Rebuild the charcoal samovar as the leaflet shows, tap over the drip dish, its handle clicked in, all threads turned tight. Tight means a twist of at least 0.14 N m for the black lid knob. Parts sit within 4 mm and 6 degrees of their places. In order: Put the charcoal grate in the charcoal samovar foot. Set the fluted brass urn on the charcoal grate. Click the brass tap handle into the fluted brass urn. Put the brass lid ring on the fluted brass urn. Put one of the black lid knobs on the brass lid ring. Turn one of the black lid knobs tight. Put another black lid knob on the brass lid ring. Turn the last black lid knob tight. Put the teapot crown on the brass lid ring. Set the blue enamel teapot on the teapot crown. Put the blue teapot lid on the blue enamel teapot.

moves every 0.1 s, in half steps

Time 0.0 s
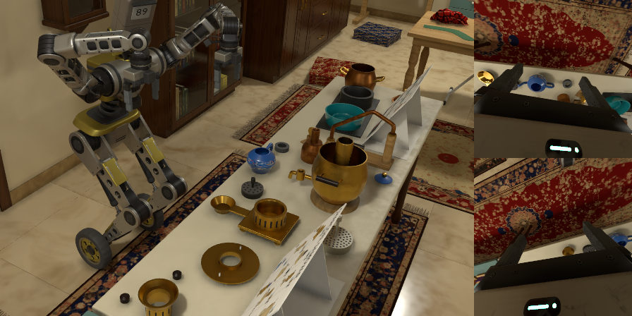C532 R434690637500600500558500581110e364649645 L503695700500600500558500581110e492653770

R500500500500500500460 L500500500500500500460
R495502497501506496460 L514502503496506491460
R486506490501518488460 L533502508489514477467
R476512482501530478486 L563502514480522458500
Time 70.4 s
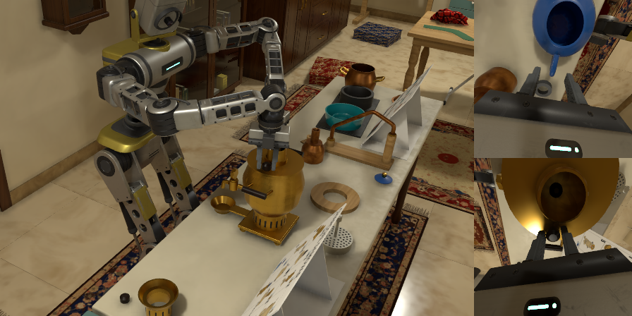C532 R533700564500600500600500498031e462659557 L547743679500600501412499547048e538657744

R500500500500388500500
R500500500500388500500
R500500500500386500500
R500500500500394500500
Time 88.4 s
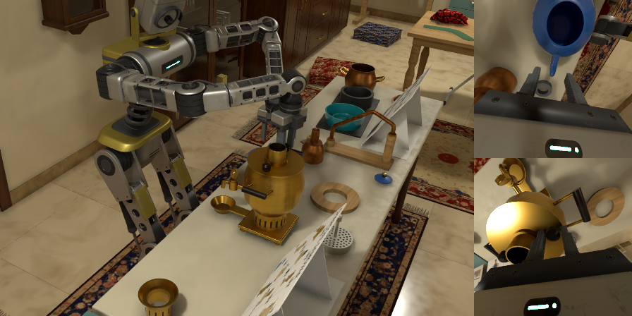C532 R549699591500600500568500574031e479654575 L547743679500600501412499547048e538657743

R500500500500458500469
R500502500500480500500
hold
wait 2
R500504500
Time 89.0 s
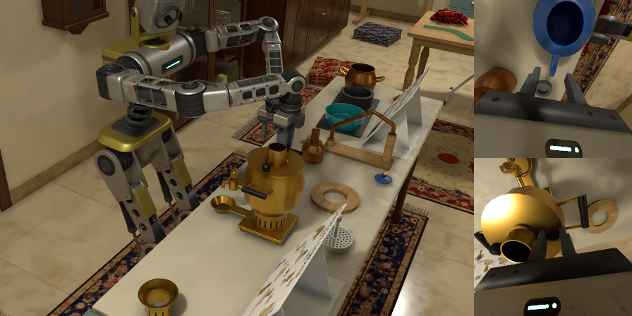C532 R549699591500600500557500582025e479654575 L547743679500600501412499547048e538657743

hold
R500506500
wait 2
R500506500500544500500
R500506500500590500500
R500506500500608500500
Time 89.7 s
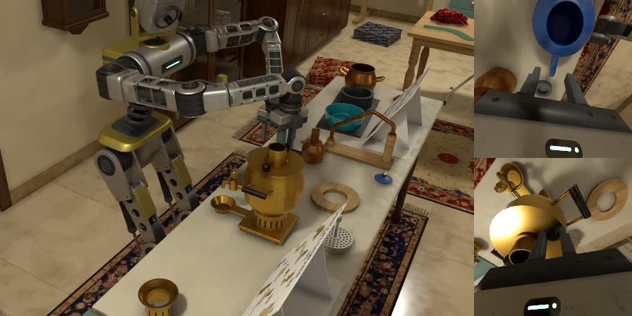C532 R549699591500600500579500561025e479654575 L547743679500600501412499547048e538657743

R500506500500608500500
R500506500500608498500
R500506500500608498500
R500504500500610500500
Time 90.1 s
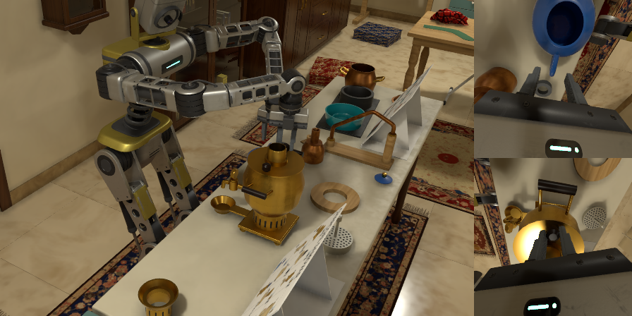C532 R549699591500600500597500477025e479654575 L547743679500600501412499547048e538657743

R500504500500610500500
R500504500500608500500
R500504500500608500500
R500504500500610498500
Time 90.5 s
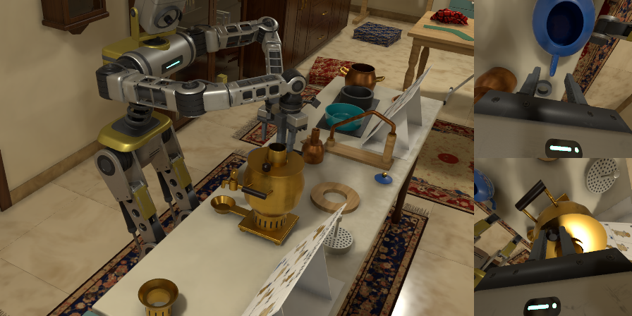C532 R549699591500600500560500420025e479654575 L547743679500600501412499547048e538657743

R500504500500610498500
R500504500500608500500
R500504500500608500500
R500504500500610500500
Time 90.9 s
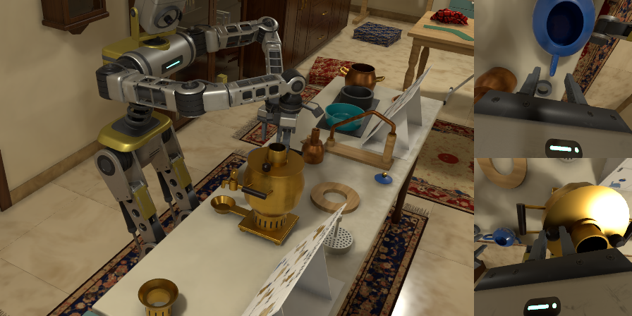C532 R549699591500600500475500403025e479654575 L547743679500600501412499547048e538657743

R500504500500610500500
R500504500500608500500
R500504500500608500500
R500504500500610500500
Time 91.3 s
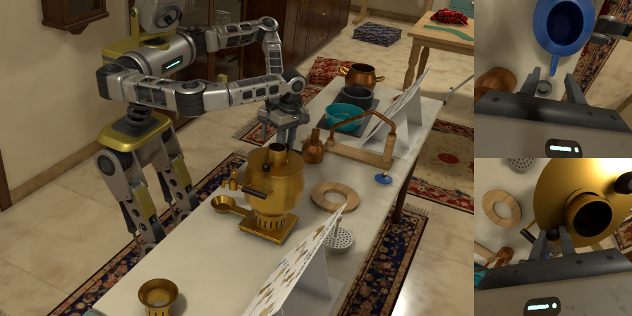C532 R549699591500600500414500450025e479654575 L547743679500600501412499547048e538657743

R500504500500610498500
R500504500500608498500
R500504500500608500500
R500504500500610500500
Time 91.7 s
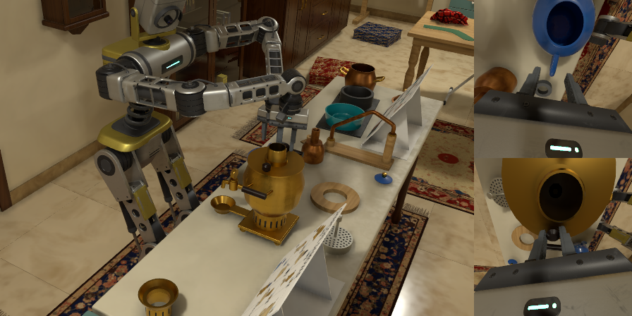C532 R549699591500600499404500526025e479654575 L547743679500600501412499547048e538657743

R500504500500602500510
R500504500502564500506
R500504500500524500500
hold
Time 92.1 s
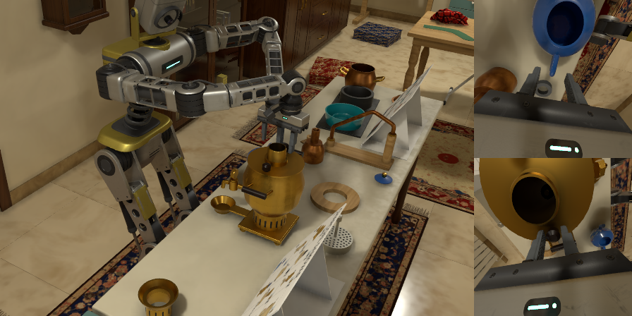C532 R549700591500600500420500561031e479654575 L547743679500600501412499547048e538657743

R500498500500494500500
R500498500500454500500
R500500500500412500500
R500500500500392500500
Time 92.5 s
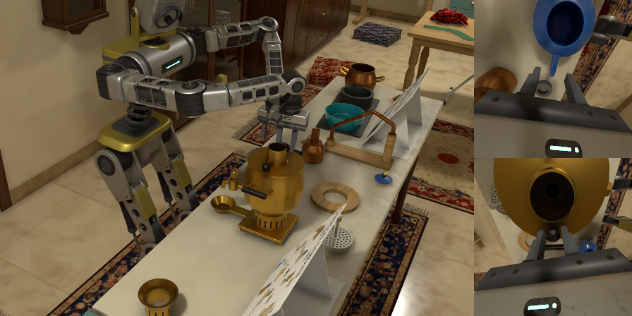C532 R548700591500600500402500522031e479654575 L547743679500600501412499547048e538657743

R500500500500388500500
R500500500500386500500
R500500500500386500500
R500500500500386500500
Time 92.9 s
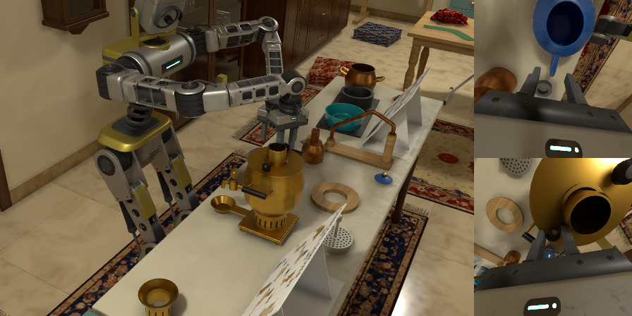C532 R548700591500600500418500442031e479654575 L547743679500600501412499547048e538657743

R500500500500388500500
R500500500500388500500
R500500500500386500500
R500500500500386500500
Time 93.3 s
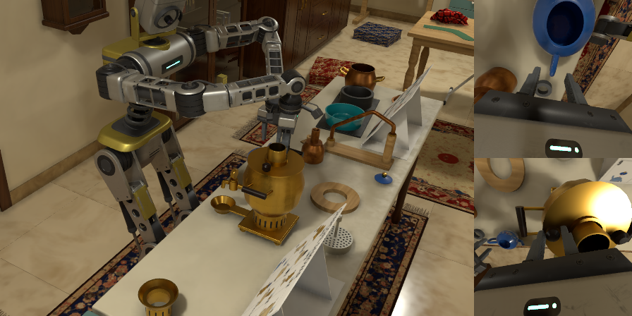C532 R548700591500600500488500401031e478654575 L547743679500600501412499547048e538657743

R500500500500388500500
R500500500500388500500
R500502500500386500500
R500502500500386500500
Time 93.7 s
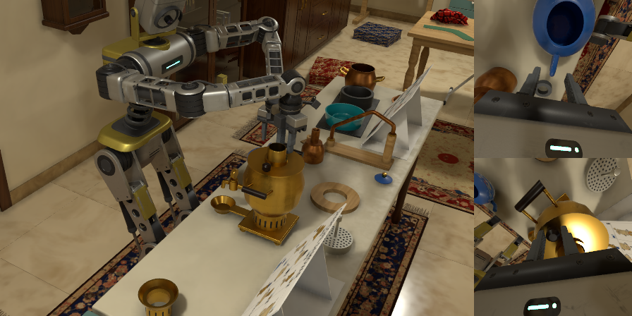C532 R548700591500600500566500425031e479654575 L547743679500600501412499547048e538657743

R500500500500388500500
R500498500500388500500
R500500500500386500500
R502500500498386500500
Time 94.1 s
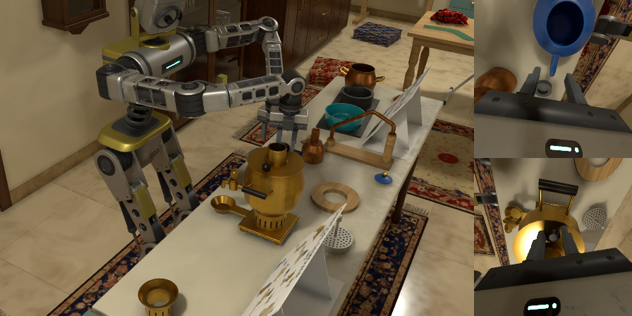C532 R548700591500600500600500498031e479654575 L547743679500600501412499547048e538657743

R500500500498386500500
R500500500500388500500
R500500498500388502500
R500500500500386502500
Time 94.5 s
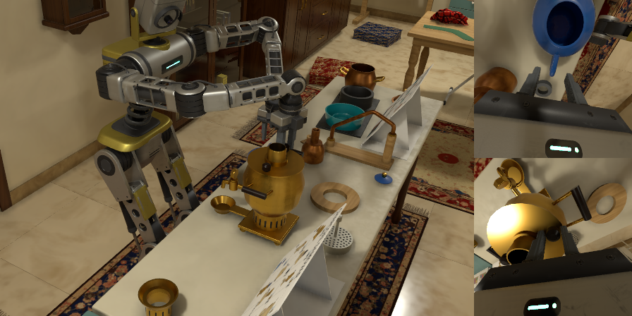C532 R549700590500600500568500573031e479654575 L547743679500600501412499547048e538657743

R500500500500394500500
R500500500500434500500
R500500500500476500500
hold
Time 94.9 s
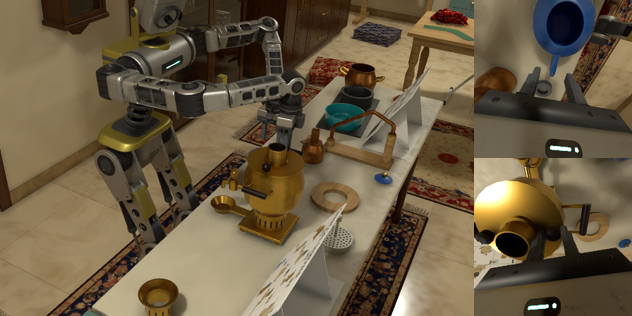C532 R549700591500600500534500594031e479654575 L547743679500600501412499547048e538657743

R500500500500500500469
hold
hold
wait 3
R500500500500546500500
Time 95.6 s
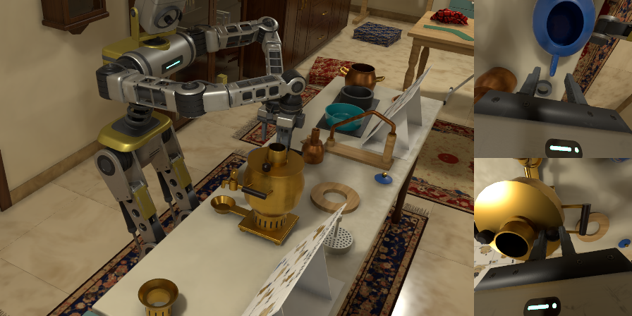C532 R549700591500600500534500594024e479654575 L547743679500600501412499547048e538657743

R500500500500594500500
R500500500500612500500
R500500500500612500500
R500500500500612500500
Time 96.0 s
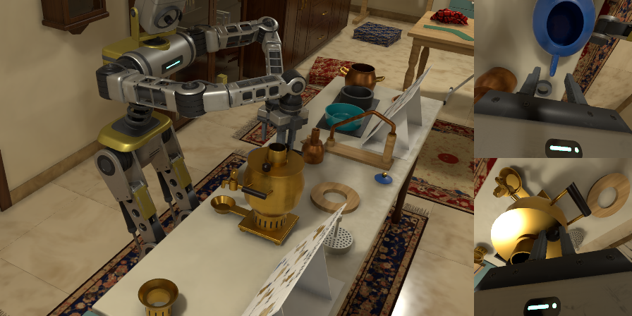C532 R549700591500600500589500546024e479654575 L547743679500600501412499547048e538657743

R500500500500614500500
R500500500500614500500
R500500500500614500500
R500500500500612498500
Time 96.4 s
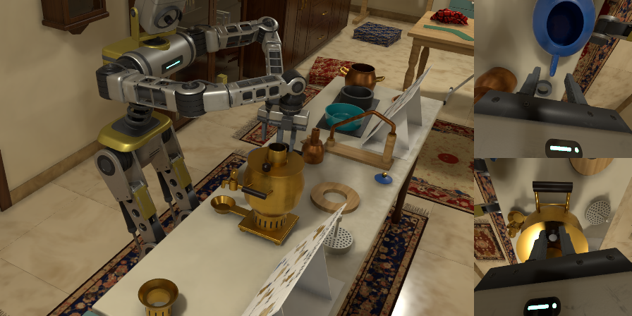C532 R549700591500600500593500464024e479654575 L547743679500600501412499547048e538657743

R500500500500612498500
R500500500500614500500
R500500500500614500500
R500500500500614500500
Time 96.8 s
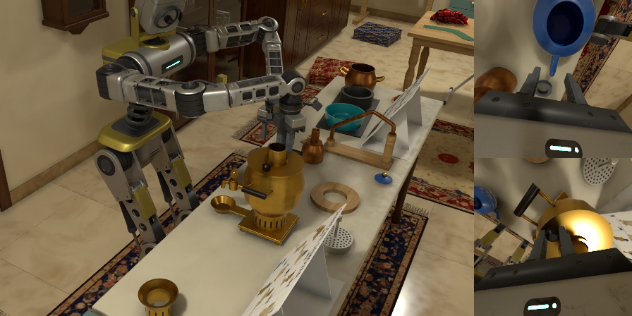C532 R548700591500600500536500407024e479654575 L547743679500600501412499547048e538657743

R500500500500614500500
R500500500500612500500
R500500500500612500500
R500500500500614500500
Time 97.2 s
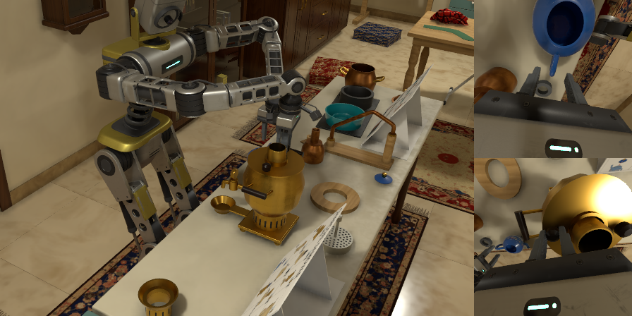C532 R548700591500600500455500410024e479654575 L547743679500600501412499547048e538657743

R500500500500614500500
R500500500500614500500
R500500500500612500500
R500500500500612500500
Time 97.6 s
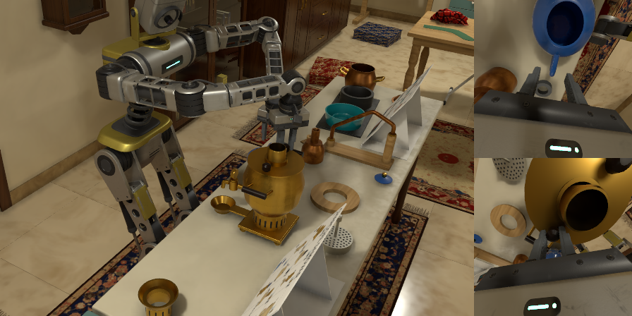C532 R549700591500600500404500473024e479654575 L547743679500600501412499547048e538657743

R500500500500614500500
R500498500500614500500
R500498500500606500510
R500498500500566500507
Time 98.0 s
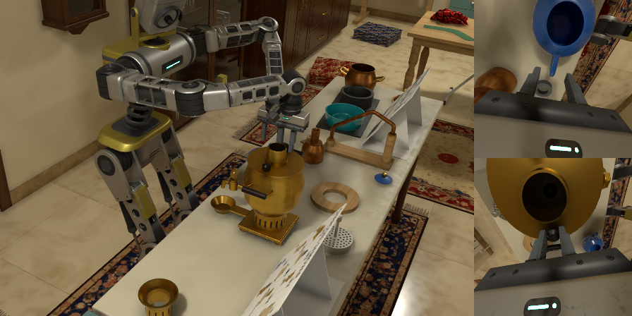C532 R549700591500600500415500552032e479653575 L547743679500600501412499547048e538657743

R500500500500524500500
hold
R500502500500492500500
R500500500500454500500
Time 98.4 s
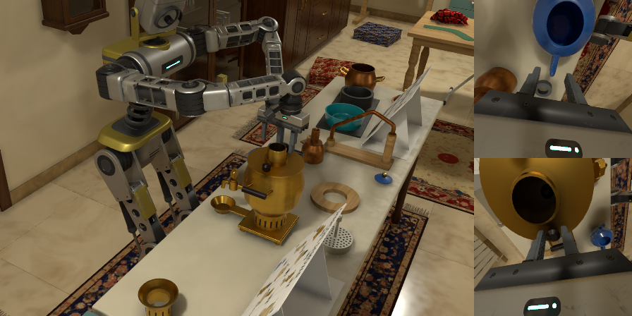C532 R549700591500600500420500559031e479653575 L547743679500600501412499547048e538657743

R500500500500412500500
R500500500500390500500
R500500500500386500500
R500500500500388500500
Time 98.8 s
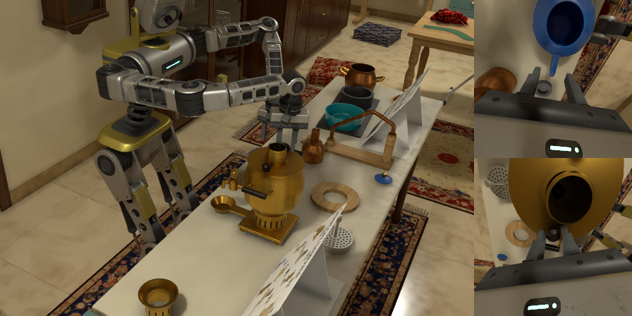C532 R549700591500600500400500491031e479653575 L547743679500600501412499547048e538657743

R500500500500388500500
R500500500500386500500
R500500500500386500500
R500500500500388500500
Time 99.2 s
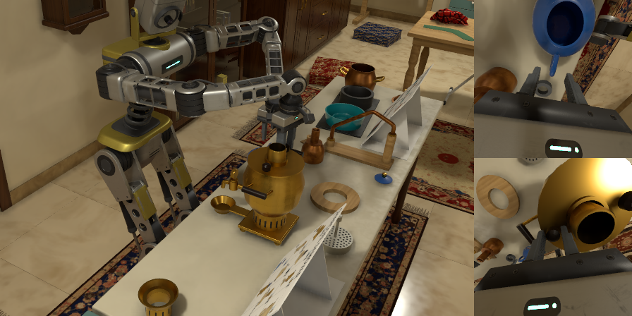C532 R549700591500600500432500426031e479654575 L547743679500600501412499547048e538657743

R500500500500388500500
R500500500500386500500
R500500500500386500500
R500500500500386500500
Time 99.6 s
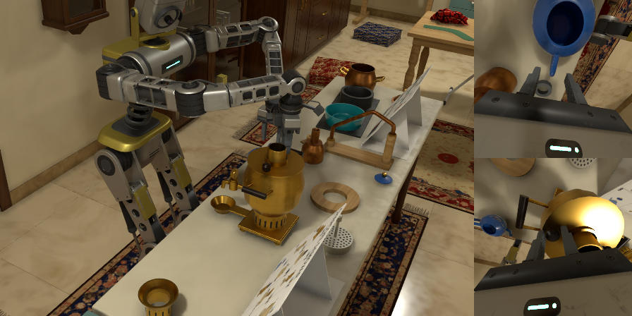C532 R549700591500600500519500402031e479654575 L547743679500600501412499547048e538657743

R500500500500388500500
R500500500500388500500
R500500500500386500500
R500500500500386500500
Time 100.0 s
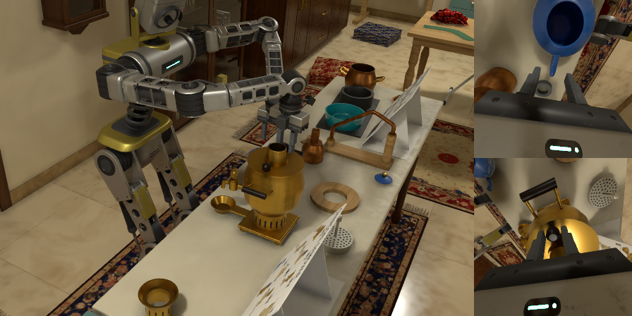C532 R548700591500600500586500449031e479654575 L547743679500600501412499547048e538657743

R500500500500388500500
R500500500500388500500
R500500500500386500500
R500500500500386500500
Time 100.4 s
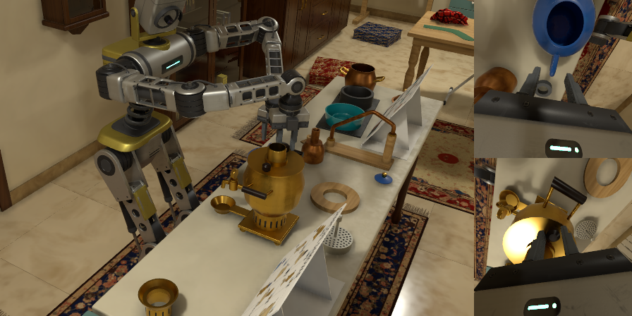C532 R548700591500600500596500529031e478654575 L547743679500600501412499547048e538657743

R500500500500388500500
R500500498500388502500
R500500498500394502500
R500500500500432500500
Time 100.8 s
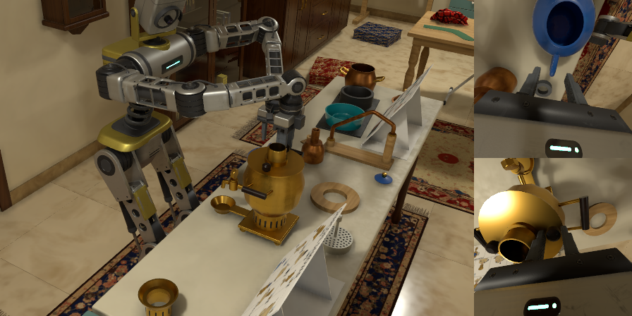C532 R549700590500600500544500590031e479654575 L547743679500600501412499547048e538657743

hold
hold
R500500500500500500469
hold
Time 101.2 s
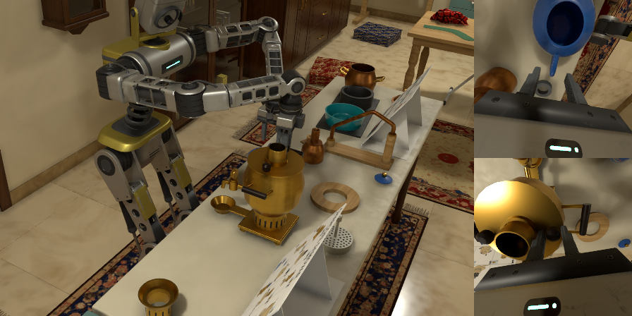C532 R549700590500600500534500594029e479654575 L547743679500600501412499547048e538657743

hold
R500500500
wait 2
R500500500500546500500
R500500500500594500500
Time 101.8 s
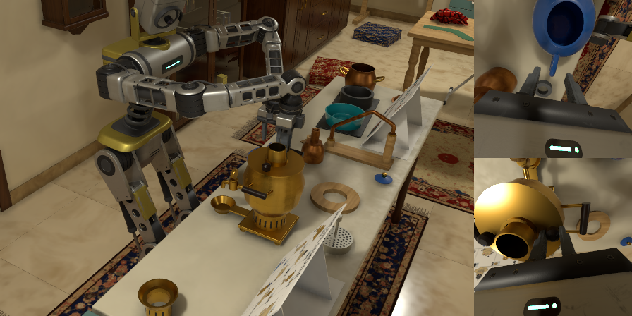C532 R549700591500600500545500589024e479654575 L547743679500600501412499547048e538657743

R500500500500612500500
R500500500500612500500
R500500500500614500500
R500500500500614500500
